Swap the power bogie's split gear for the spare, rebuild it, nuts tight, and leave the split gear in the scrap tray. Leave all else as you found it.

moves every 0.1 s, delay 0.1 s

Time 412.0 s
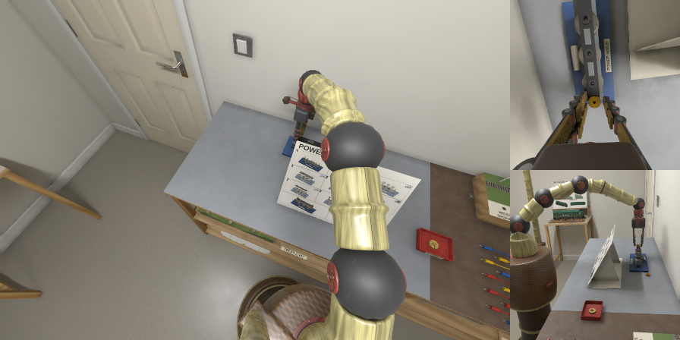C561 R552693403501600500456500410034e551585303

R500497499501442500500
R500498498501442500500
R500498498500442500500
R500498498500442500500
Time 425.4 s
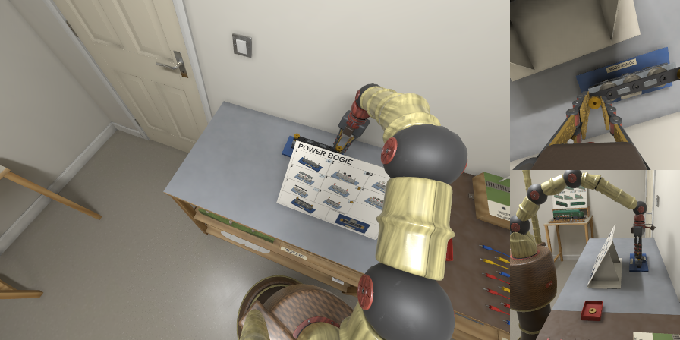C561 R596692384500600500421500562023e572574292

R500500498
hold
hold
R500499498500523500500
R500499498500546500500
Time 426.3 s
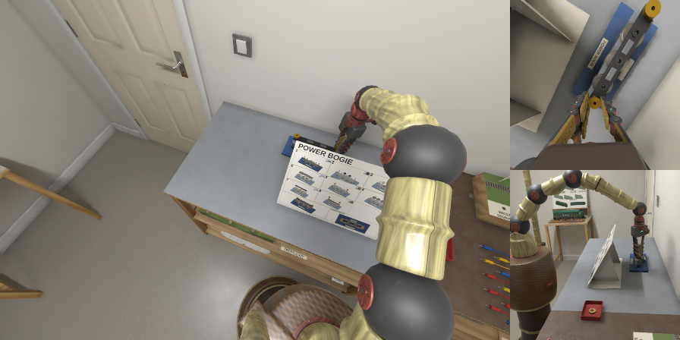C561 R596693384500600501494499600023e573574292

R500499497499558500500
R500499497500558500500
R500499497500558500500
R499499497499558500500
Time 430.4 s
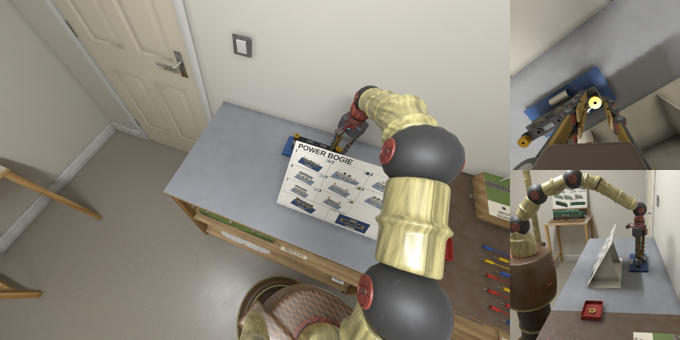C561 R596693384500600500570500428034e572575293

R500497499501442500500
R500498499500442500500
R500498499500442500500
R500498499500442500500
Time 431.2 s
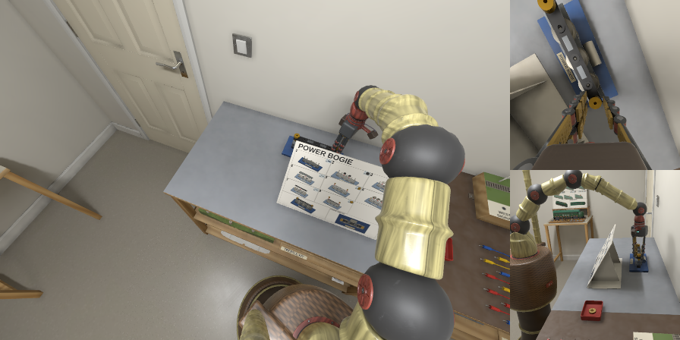C561 R596693384500600500563500577034e572575293

R500498498500442500500
R500497499500442500500
R500498499500443500500
R500498498501443500500
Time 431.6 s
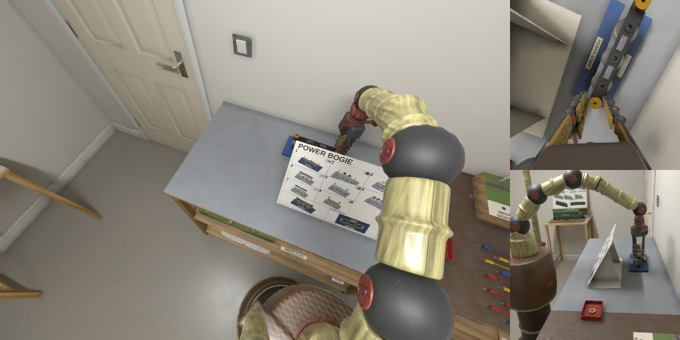C561 R596693384500600500484500599034e572575293

R500498498501446500483
R500497498500464500500
R500497499500488500500
R500498499500519500500
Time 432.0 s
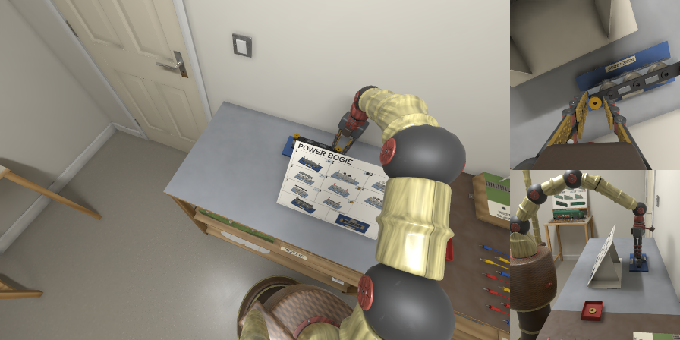C561 R596693384501600500424500564034e572575293

R500499498500543500500
R500498498500556500500
R500498498500558500500
R499498498500558500500
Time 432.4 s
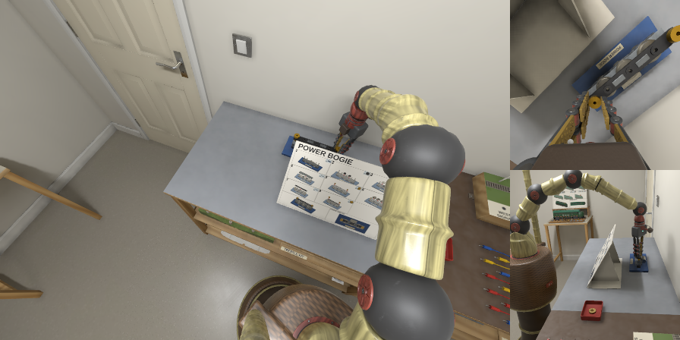C561 R596693384501600500463500593024e572575292

R499498498500558500490
R499498498500558500500
R499498498500558500500
R499498498500558500500
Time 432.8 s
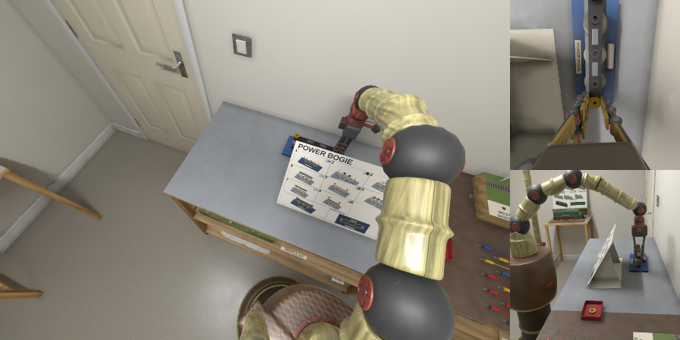C561 R596693384501600500535500594024e572574292

R499498498500558500500
R499498498500558500500
R499498498500558501500
R499498498500558501500
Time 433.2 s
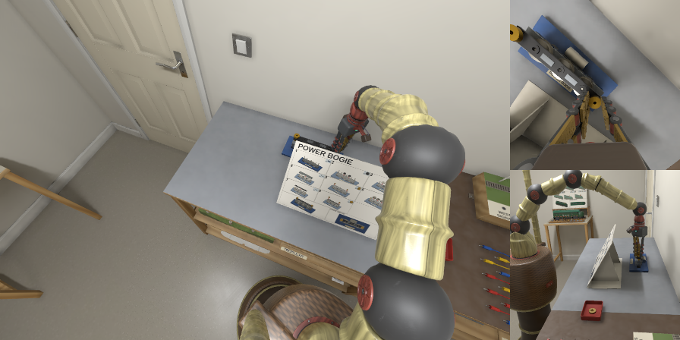C561 R596693384501600500596499526023e572574292

R499498498500558500500
R499498498500558500500
R499499498500558500500
R499499498500558500500
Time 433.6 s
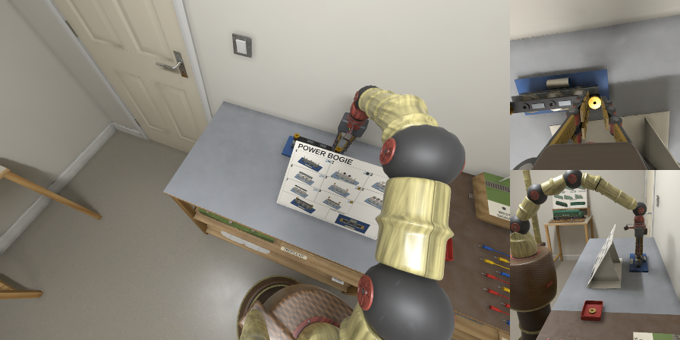C561 R596693384501600500584499446023e572574292

R499499498500558500500
R499499498500558500500
R499499499500558500500
R499499499500558500500
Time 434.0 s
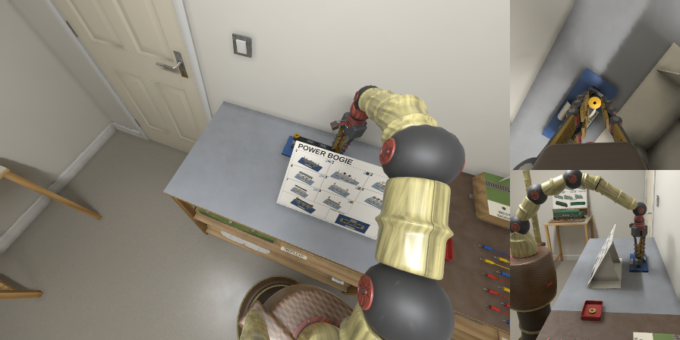C561 R596693384501600500515500401023e572575293

R499499499500558500500
R499499499500558500500
R499499499500558500500
R499499499500558500500
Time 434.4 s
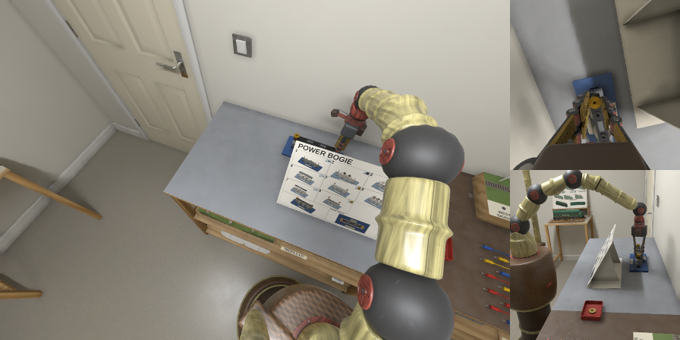C561 R596693384500600500436500423023e572575293

R500499498500555500510
R500499498500536500500
R500499498500516500500
hold
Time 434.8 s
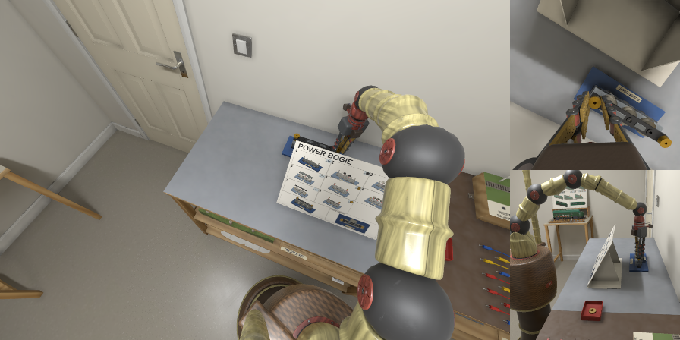C561 R596693384500600500401500484023e572575293

hold
Re501501506
R500497499
hold
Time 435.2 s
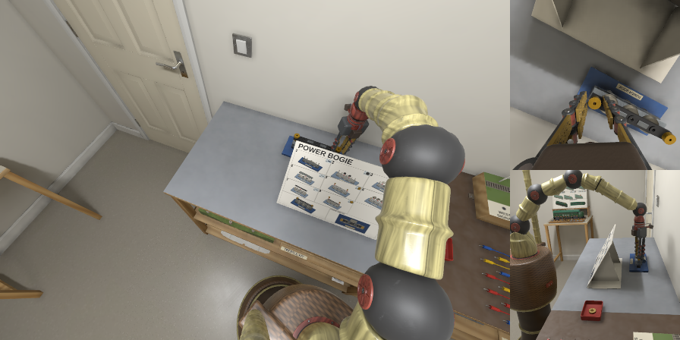C561 R596693384500600500401500488034e573574293

hold
R500497498500477500500
R500497498501453500500
R500498498501443500500
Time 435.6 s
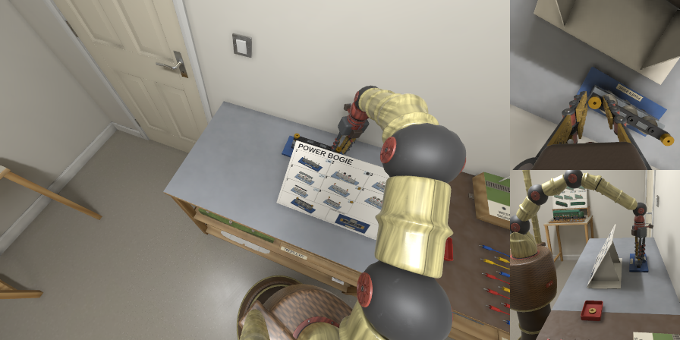C561 R596693384500600500403500476033e573574293

R500498498500442500500
R500498499500442500500
R500498499500442500500
R500498498500442500500
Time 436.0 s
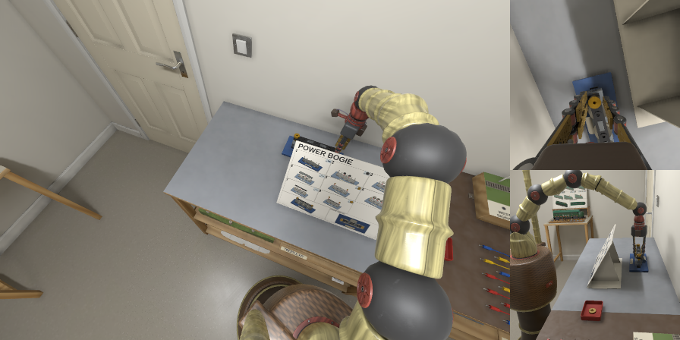C561 R596693384500600500453500412033e572574293

R500498498500442500500
R500497498500442500500
R500498498500442500500
R500498499500442500500
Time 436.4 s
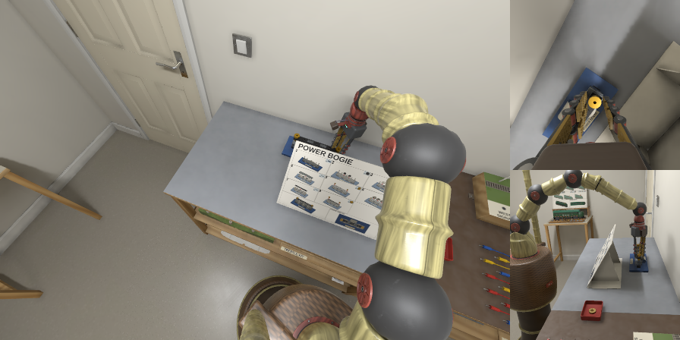C561 R596693384501600500534500406033e572574293

R500498499500442501500
R500498499500442501500
R500498498501443500500
R500498498501443500500
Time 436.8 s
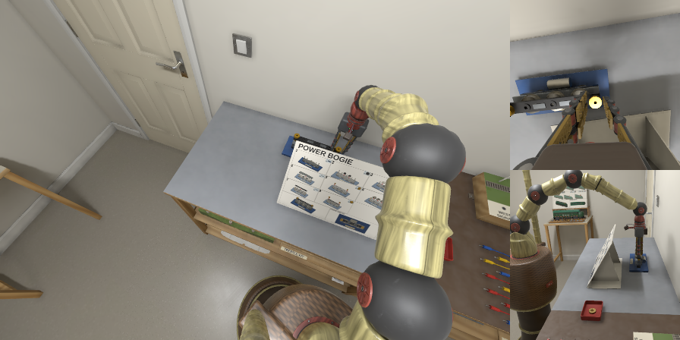C561 R596693384500600500593500463033e573574293

R500497498501442500500
R500498498500442500500
R500498498500442500500
R500498499500442500500
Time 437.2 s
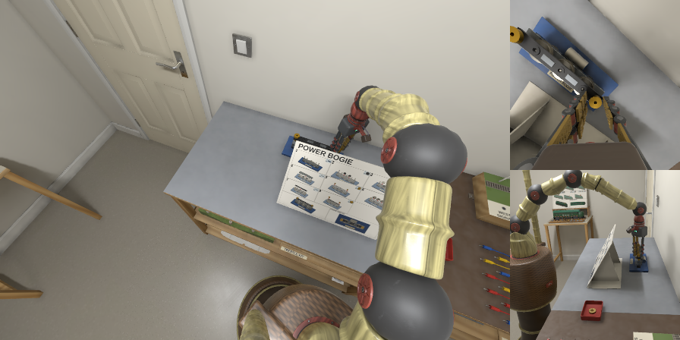C561 R596693384500600500590500544033e573574293

R500498499501442500500
R500498498501442500500
R500497498501442500500
R500497498500442500500
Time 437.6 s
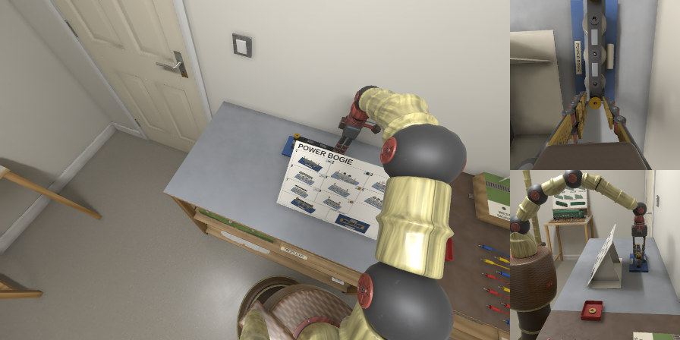C561 R596693384500600500536500593033e573574293

R500498499500442500500
R500499499500442500500
R500498498501446500483
R500498498501464500500
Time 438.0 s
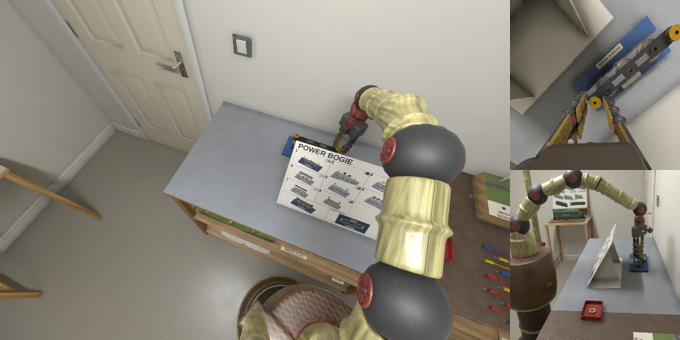C561 R596693384500600500446500584033e573574293

R500497498500488500500
R500498498500519500500
R500498499500544500500
R500499498500556500500
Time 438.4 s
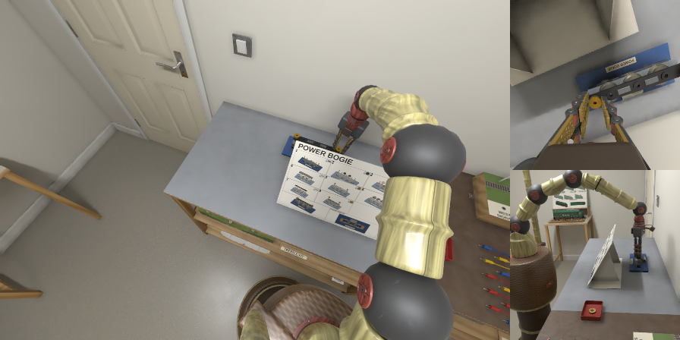C561 R596692384500600500430500571025e572574293

R500498498500558500500
R500499498500558500500
R500499498500558500490
R500499498500558500500
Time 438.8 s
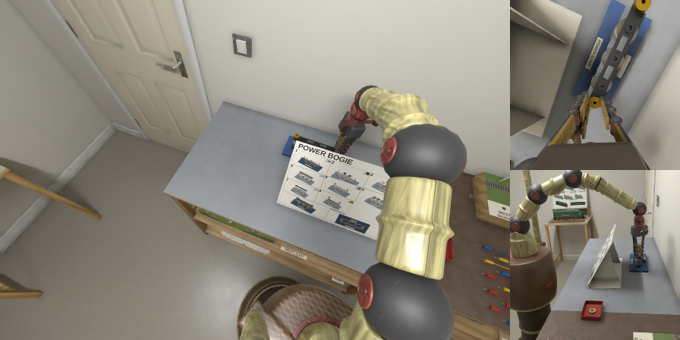C561 R596693384500600500504500600024e572574292

R500499498500558500500
R500499498499558500500
R499499498499558500500
R499499498500558500500
